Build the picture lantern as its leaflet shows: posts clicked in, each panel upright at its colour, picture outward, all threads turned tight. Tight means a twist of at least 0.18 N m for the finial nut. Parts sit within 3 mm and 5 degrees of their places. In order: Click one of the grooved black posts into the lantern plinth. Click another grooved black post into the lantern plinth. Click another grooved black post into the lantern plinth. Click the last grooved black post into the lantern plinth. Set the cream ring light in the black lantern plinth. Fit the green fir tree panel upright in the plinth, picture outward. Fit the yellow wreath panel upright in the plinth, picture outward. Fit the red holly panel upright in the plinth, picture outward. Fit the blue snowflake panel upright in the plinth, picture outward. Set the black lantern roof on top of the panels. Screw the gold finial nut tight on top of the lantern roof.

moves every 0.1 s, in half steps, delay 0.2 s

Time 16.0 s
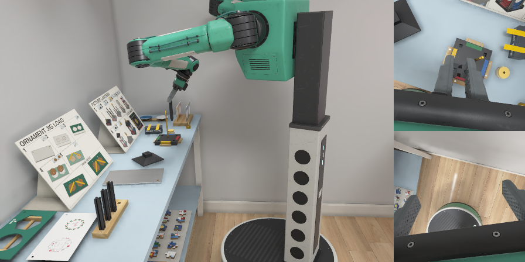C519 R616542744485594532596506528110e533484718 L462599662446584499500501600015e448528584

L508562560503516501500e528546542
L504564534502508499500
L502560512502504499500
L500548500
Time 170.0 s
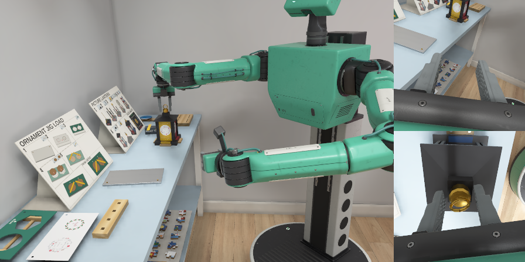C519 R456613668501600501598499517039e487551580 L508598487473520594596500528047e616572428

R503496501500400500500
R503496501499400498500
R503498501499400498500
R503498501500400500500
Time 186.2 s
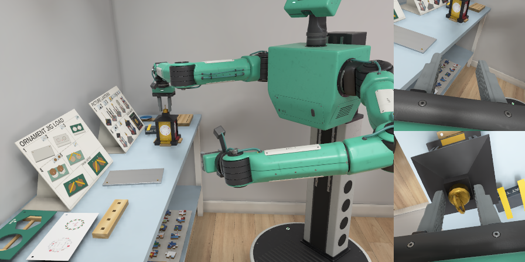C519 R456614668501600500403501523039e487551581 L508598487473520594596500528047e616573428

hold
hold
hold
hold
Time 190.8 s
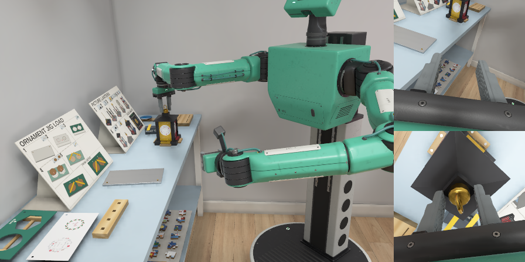C519 R456614668501600500440501420039e487552580 L508598487473520594596500528047e616573428

R503498501500394500500
R502498499500394500500
R502498499500394500500
R503498501500394500500
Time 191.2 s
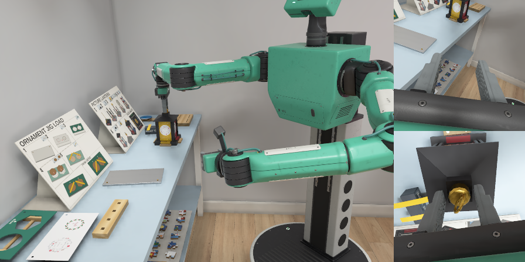C519 R456614668501600500516500401039e487552580 L508598487473520594596500528047e616573428

R503498501500394500500
R503498501500394500500
R503498501500394500500
R503498501500394500500
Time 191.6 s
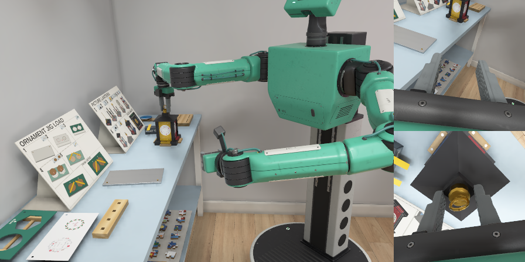C519 R456614668501600500583500444039e487552580 L508598487473520594596500528047e616573428

R502498499502394499500
R500498500502396499500
R503498501500396500500
R503498501499394498500
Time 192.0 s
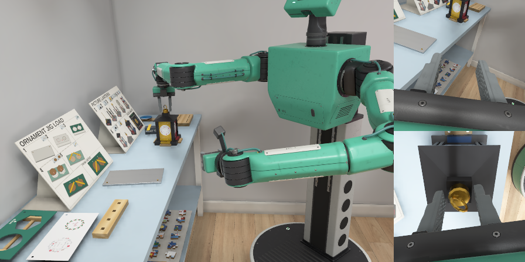C519 R456614668501600501599499513039e487552580 L508598487473520594596500528047e616573428

R503498501499394498500
R503498501500394500500
R502498499498394501500
R502498499500394500500
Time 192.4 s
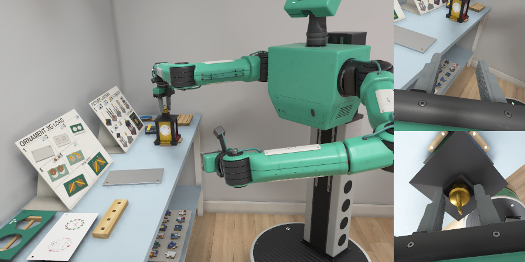C519 R456614668501600501559499581039e487551580 L508598487473520594596500528047e616573428

R503498501500400500500
R503498501500422500500
R501500502500450500500
R502500499500474500500
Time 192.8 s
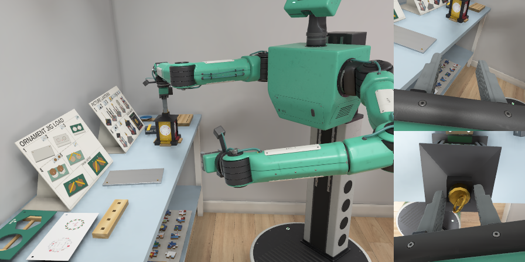C519 R456614668501600500483500599039e487551580 L508598487473520594596500528047e616573428

R502498499
hold
R503498501500502500461
hold
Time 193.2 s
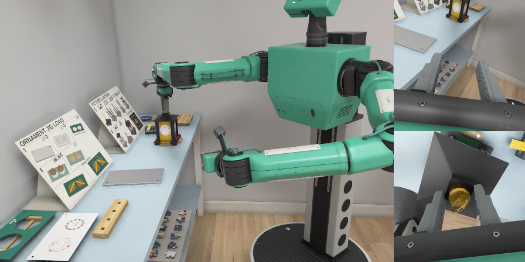C519 R456614668501600500460500592039e487551580 L508598487473520594596500528047e616573428

hold
hold
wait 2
R503498501500544500500
R503498501500588500500
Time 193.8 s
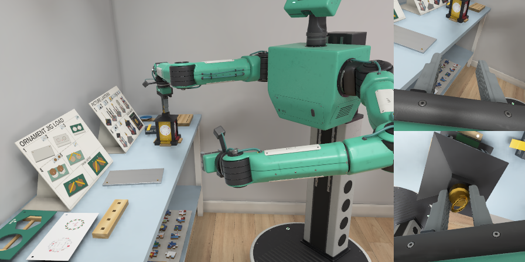C519 R456614668501600500461500592026e487551580 L508598487473520594596500528047e616573428

R503498501500602500500
R503498501501602502500
R503498501501602502500
R503498501500602500500
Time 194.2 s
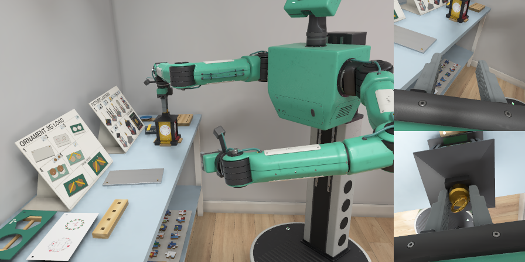C519 R456614668501600500523499597026e487551581 L508598487473520594596500528047e616573428

R503498501500604500500
R503498501501604502500
R502498499501602502500
R502498499500604500500
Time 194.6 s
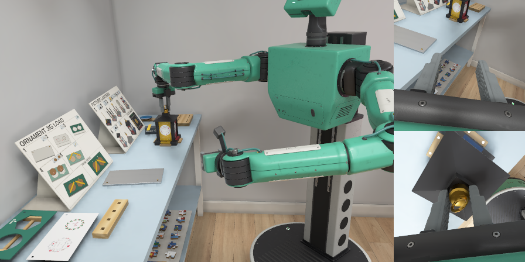C519 R456614668501600500590499544026e487551581 L508598487473520594596500528047e616573428

R502498499500604500500
R502498499501604502500
R502498499501604502500
R502498499501602502500
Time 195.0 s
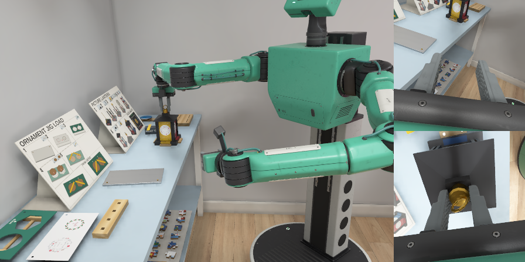C519 R456614668501600501597499476026e487552580 L508598487473520594596500528047e616573428

R500498500501602502500
R500498500501602502500
R501498502501604502500
R501498502501600502500
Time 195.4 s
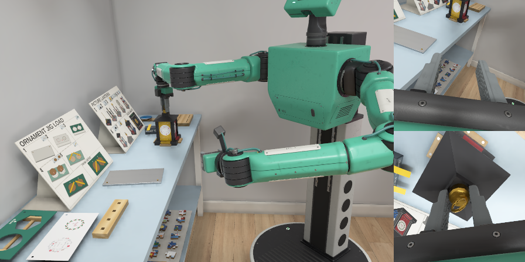C519 R456614668502600500551499414026e486552581 L508598487473520594596500528047e616573428

R500498500503576501500
R500498500503550501500
R500498500501528502500
hold
